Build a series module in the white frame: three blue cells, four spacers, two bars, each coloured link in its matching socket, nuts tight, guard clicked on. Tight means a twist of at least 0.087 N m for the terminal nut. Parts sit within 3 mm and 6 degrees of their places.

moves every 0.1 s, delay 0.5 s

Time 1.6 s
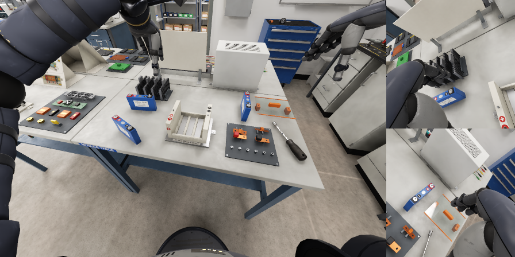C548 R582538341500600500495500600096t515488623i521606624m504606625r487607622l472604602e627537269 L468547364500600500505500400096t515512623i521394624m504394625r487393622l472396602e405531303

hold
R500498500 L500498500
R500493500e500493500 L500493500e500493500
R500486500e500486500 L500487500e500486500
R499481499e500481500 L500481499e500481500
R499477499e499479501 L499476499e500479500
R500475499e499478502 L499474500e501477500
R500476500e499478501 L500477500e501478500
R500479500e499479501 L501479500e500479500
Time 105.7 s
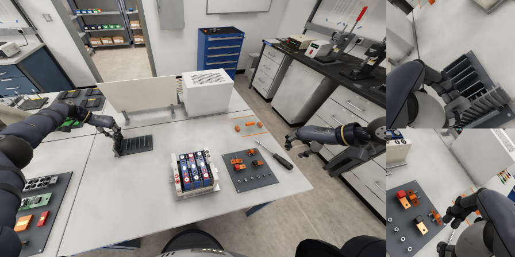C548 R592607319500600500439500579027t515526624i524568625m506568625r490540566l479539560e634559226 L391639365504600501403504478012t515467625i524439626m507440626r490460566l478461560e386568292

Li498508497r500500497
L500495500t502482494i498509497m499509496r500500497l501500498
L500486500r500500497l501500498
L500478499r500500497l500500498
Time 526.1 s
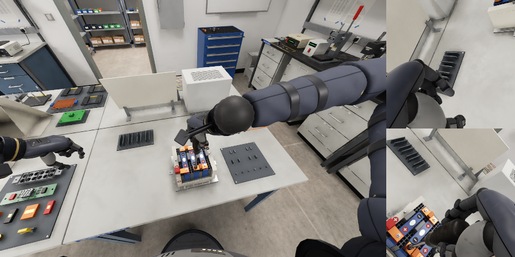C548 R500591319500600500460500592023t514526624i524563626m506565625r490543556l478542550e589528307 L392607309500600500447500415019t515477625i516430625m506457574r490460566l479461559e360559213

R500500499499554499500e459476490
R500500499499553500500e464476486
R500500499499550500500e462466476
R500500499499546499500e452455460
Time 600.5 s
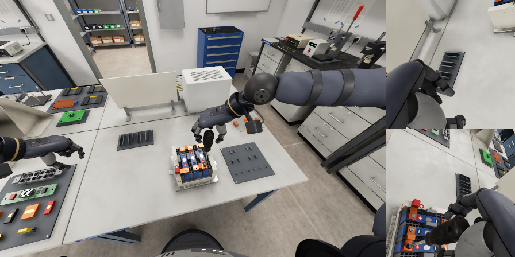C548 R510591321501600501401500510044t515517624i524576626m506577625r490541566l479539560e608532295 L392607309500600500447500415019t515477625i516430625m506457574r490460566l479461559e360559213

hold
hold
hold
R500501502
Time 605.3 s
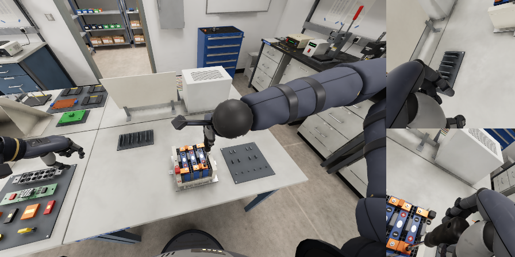C548 R510592322500600500504500600025t512526624i524566625m506565625r490543556l478542551e590529307 L392607309500600500447500415019t515477625i516430625m506457574r490460566l479461559e360559213

hold
R497500500500503500500t502522494m500493498
R498500500500518500500
R500500500500533500500e466494513
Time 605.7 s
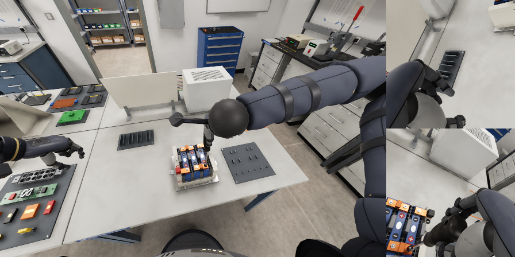C548 R511591322500600500506500600024t517525624i524566626m506563624r490543556l478542551e589528308 L392607309500600500447500415019t515477625i516430625m506457574r490460566l479461559e360559213

R501501500500540500500e457478508
R500501500499542500500t509523493i498487496e455462499
R499500500499542499500e456459493
R499500500500542499500t512523493m500491496e463475495
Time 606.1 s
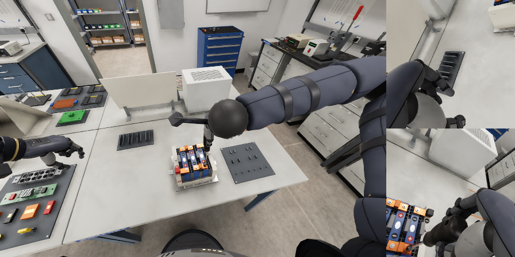C548 R511591322499600500511500599024t516525624i524566626m506563625r490543556l478542551e588528308 L392607309500600500447500415019t515477625i516430625m506457574r490460566l479461559e360559213

R500500501500542500500e473492500
R501500501500539500500t514522494i497487496m500493497e477492498
R502500501500525500500e485491496
Rt515522493i497486495
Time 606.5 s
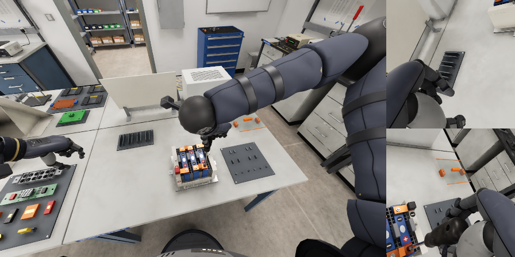C548 R510592322499600500565501576023t510526624i524564625m506563625r490543556l478542551e571519311 L392607309500600500447500415019t515477625i516430625m506457574r490460566l479461559e360559213

hold
Rt516522494i496485495
hold
hold
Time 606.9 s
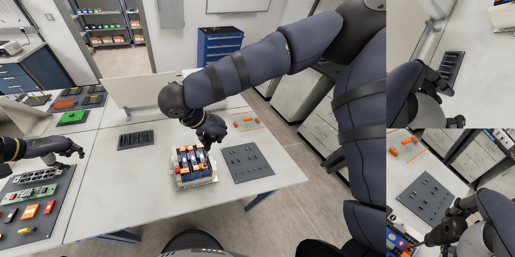C548 R510592322500600501596500529022t509527623i525565625m506562624r490543556l478542551e558511309 L392607309500600500447500415019t515477625i516430625m506457574r490460566l479461559e360559213

Rt517522493
R501500501
hold
hold
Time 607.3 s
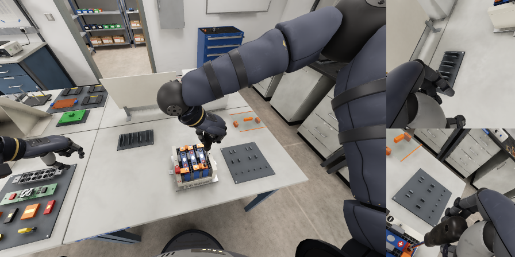C548 R511592322500600501597500526022t510527624i525565625m506562624r490543556l478542551e557510309 L392607309500600500447500415019t515477625i516430625m506457574r490460566l479461559e360559213

hold
Rt508511498i498492498m500497499
R500500500500499500500t499500500i500499500m500499500
R500500500500498500500t500498500i500501500m500502500
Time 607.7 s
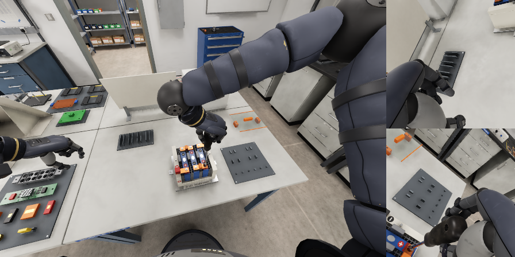C548 R511591322500600501596500526022t511527624i525566626m506562624r490543556l478542551e557510309 L392607309500600500447500415019t515477625i516430625m506457574r490460566l479461559e360559213

R500500501498497499500t501498500i500503500m500503500
R499498501492493497500t502497500i500504500m500504500
R498497502485489494500t503493500i499508500m500509501r500499502l500499501
R497496503482487492500t503492500i499508499m500510500r501497503l501497503
R497496503482486491500t503495500m500508500r500498506l501498505e487505503
R496497502482486490500r500499504e480497499
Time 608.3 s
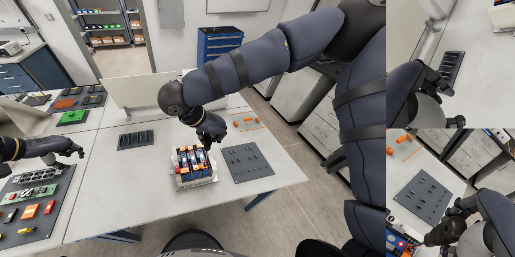C548 R511591322500600501596500528025t509525624i525566626m506563625r490543556l478542551e558510309 L392607309500600500447500415019t515477625i516430625m506457574r490460566l479461559e360559213

R496497501483486489500t502500500e476497498
R496497501484486489500m500501500r500500502l500500502e475499498
R496497501485487489500r500500502e476502499
R498498500491492493500r500500502l500500502
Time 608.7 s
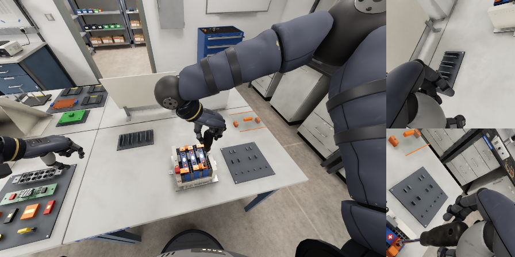C548 R510590322509598482591500542040t512518624i524574626m506572625r490541558l478540552e555513310 L392607309500600500447500415019t515477625i516430625m506457574r490460566l479461559e360559213

R500500500r500500502
Rr500500502l501500502
Rr500500502
hold
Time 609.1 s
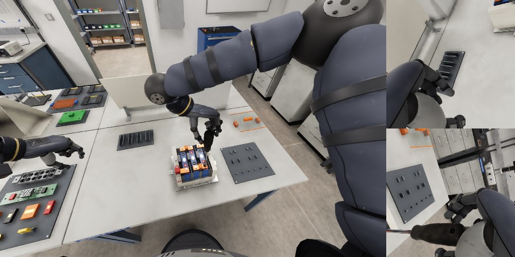C548 R509588322530587461579500561044t515517624i524577625m506576625r490540562l478539556e546512310 L392607309500600500447500415019t515477625i516430625m506457574r490460566l479461559e360559213

hold
R499500499
hold
hold
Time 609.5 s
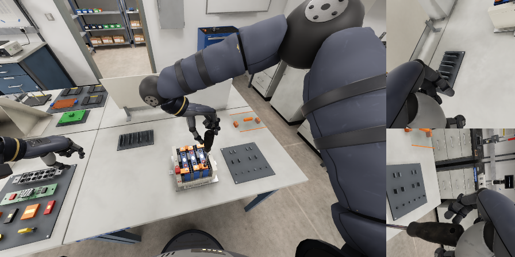C548 R509588322538582457575500566045t515517624i524577625m506576625r490540565l478539558e542513310 L392607309500600500447500415019t515477625i516430625m506457574r490460566l479461559e360559213

hold
Rt500505500i500496500m500496500
hold
Ri500496500m500496500
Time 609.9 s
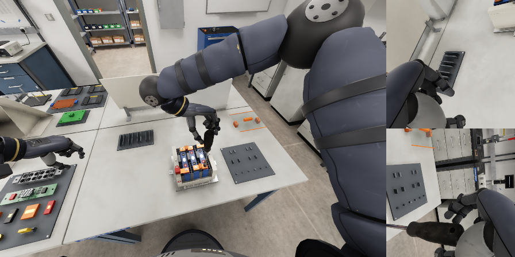C548 R509588322538582457575500566045t515517624i524577625m506576625r490540566l479539559e542513310 L392607309500600500447500415019t515477625i516430625m506457574r490460566l479461559e360559213

Rt500503500i500496500m500496500
Rt500503500m500496500
Rt500503500i500497500m500496500
Rt500503500i500497500m500496500
Rt500499500i500497500m500501500
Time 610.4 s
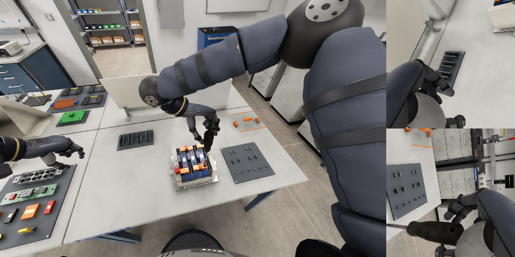C548 R509588322538582457575500566038t515520624i524574625m506573625r490540566l479539559e542513310 L392607309500600500447500415019t515477625i516430625m506457574r490460566l479461559e360559213

Ri500497500
Ri500496500
Rt500506499i499500500m500497499
Rt501516497i499497499m500493498r500500498l500501498
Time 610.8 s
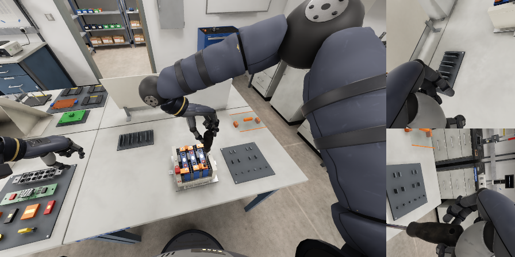C548 R509588322538582457575500566030t515523624i524569625m506568625r490540566l479539559e542513310 L392607309500600500447500415019t515477625i516430625m506457574r490460566l479461559e360559213

Rt502523494i499493498m500489497r500500497l500500497
Rt502521494i499489497m500490497l501500497
R500499500500498500500t501513497i499491498m500492498r500500497l501501498
R499498499500494500500r500500497l501501498
R499497499500491500500l500500498
R499496499500488500500i499492498r500500497l500500498
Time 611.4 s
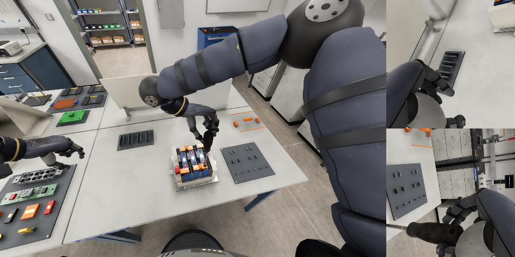C548 R509588322538582457575500566028t515525624i524568625m506568625r490540565l479539559e542513310 L392607309500600500447500415019t515477625i516430625m506457574r490460566l479461559e360559213

R500496499500497500500
R502497501500515500500t500514496r500501497l500501498
R502494502500519500500
R501486502500506500500t500517496i498491498r500501498l500501498
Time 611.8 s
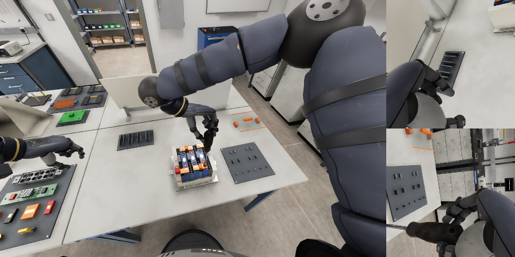C548 R509588322540582458572500569026t516526624i524567625m506567625r490541561l479540555e542513309 L392607309500600500447500415019t515477625i516430625m506457574r490460566l479461559e360559213

R504481501500497500500t501519495i498490497m500491497e504484491
R510481500501497501500t501520494i498489497r500501499l500501499e507477487
R523486502503500502500i498488496m499490496e520478488
R540493507504501504500r499501499e538485491
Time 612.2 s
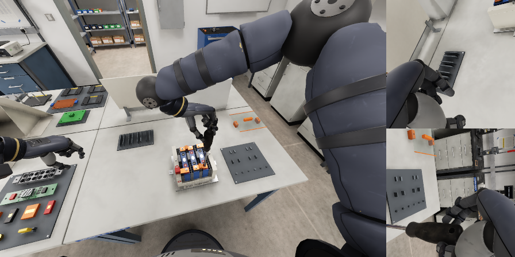C548 R509586322540582458573500569026t516526624i524567625m506567625r490541559l479540553e542512310 L392607309500600500447500415019t515477625i516430625m506457574r490460566l479461559e360559213

R553500511505502505500t502519494r499501499e552491492
R558502513506502505500e557494490
R559503512506502505500e557497487
R558503511506502505500e557501483
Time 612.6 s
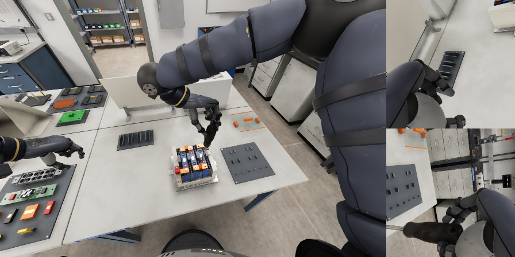C548 R511579322538582457575500566025t515527624i524567625m506566625r490542557l478542551e545506306 L392607309500600500447500415019t515477625i516430625m506457574r490460566l479461559e360559213

R556505510507502505500e558508481
R556507510507502504500e557515481
R557510511507503504500e554518478
R557513512507503505500e549519475
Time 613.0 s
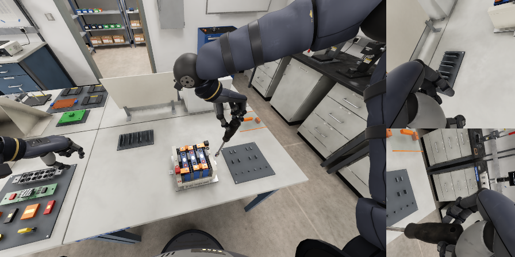C548 R531578326531588463577500564025t515527624i524567625m505566625r490543556l478542551e565501302 L392607309500600500447500415019t515477625i516430625m506457574r490460566l479461559e360559213

R556516511506502504500e549529475
R555518510506501504500e549541474
R553520510507502504500e547550472
R553521511507502504500e540551470
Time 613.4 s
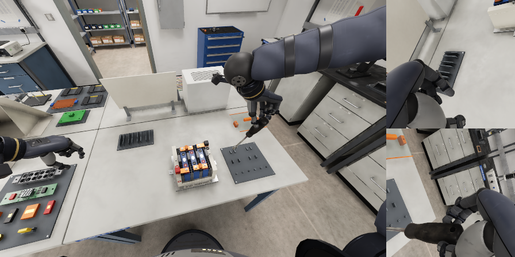C548 R557581332523593471579500561025t515527624i524567625m505566625r490543556l478542551e591505294 L392607309500600500447500415019t515477625i516430625m506457574r490460566l479461559e360559213

R554523511507502504500e532546468
R553524511507502504500e526542467
R550528509509502505500
R545535507512502507500
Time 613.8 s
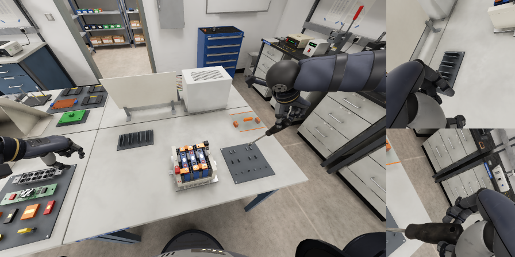C548 R581588337515597479581501559024t515527624i524567625m505566625r490543556l478542551e613518282 L392607309500600500447500415019t515477625i516430625m506457574r490460566l479461559e360559213

R534539505514502508500
R520539502515501508500
R509539500515500509500
R503539498515500509500
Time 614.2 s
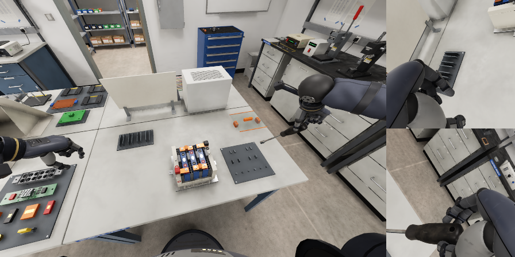C548 R604599342507599488583501556024t515527624i524567625m505566625r490543556l478542551e628539269 L392607309500600500447500415019t515477625i516430625m506457574r490460566l479461559e360559213

R501538498514500509500
R500538498514500509500
R501539499514500509500
R501539499513500508500
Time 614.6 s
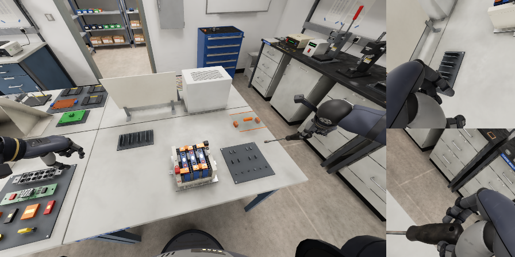C548 R619615344496600507584500554024t515527624i524567625m505566625r490543556l478542551e633549256 L392607309500600500447500415019t515477625i516430625m506457574r490460566l479461559e360559213

R500539499511500508500e498509509 Le501500500
R500540499510500508500t501518495m501490496e496513512
R500538498509500507500e495516514
R499531499508500505500e496515511
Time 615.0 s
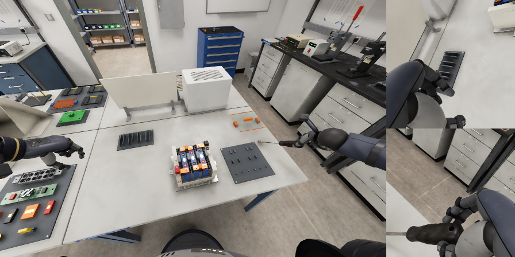C548 R620632344483595527584499554024t515527624i524566625m505566625r490543556l478542551e634553250 L392607309500600500447500415019t515477625i516430625m506457574r490460566l479461559e360559213

R497524499506500504500e496518507
R496516501504500503500e498519497
R499511499503500501500e499518492
R503506498e500510492
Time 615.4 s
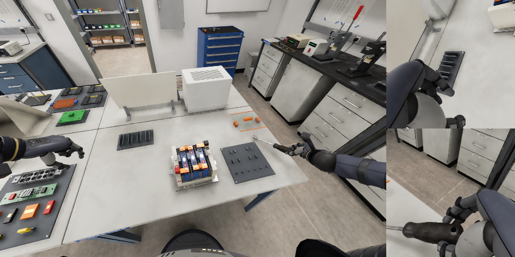C548 R620649344473586543584500554024t515527624i523566625m506566625r490543556l478542551e633556253 L392606309500600500447500415019t515477625i516430625m506457574r490460566l479461559e360558213

R502502499500501500500
hold
hold
Rt502518495i499492498m499491496
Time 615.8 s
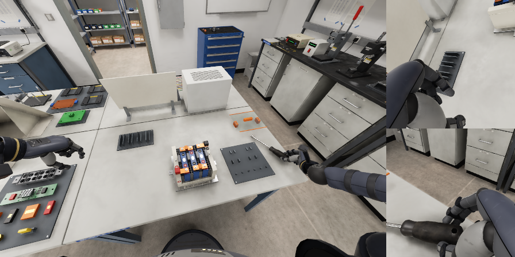C548 R619660344467580551584500555024t515527624i523566624m507566625r490543556l478542551e632564255 L392607309500600500447500415019t515477625i516430625m506457574r490460566l479461559e360558213

Rt501508498i500496499m500496498
Rt500499500i500501500m500501500
Rt500498500i500502500m500502500
Rt500497500i500503500m500503500
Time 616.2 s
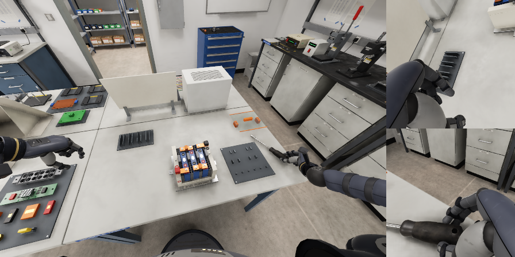C548 R620661344467579552584500554024t514527624i523566624m507566625r490543556l478542551e632567253 L392607309500600500447500415019t515477625i516430625m506457574r490460566l479461559e360558213

Rt500496500i500503500m500504500
Rt500493500i500507500m500508500r500499502l500499501
Rr500498506l501498505
Rr500500505l500499503
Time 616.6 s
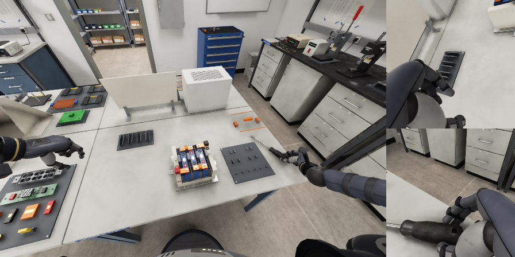C548 R620661344467579552584500554027t514525624i524567625m507567625r490543556l478542551e632567253 L392607309500600500447500415019t515477625i516430625m506457574r490460566l479461559e360558213

Rt501499500r500499503l501499505
Rr500500502l501499504
Rr500500502
Ri500501501r500500502l500500502
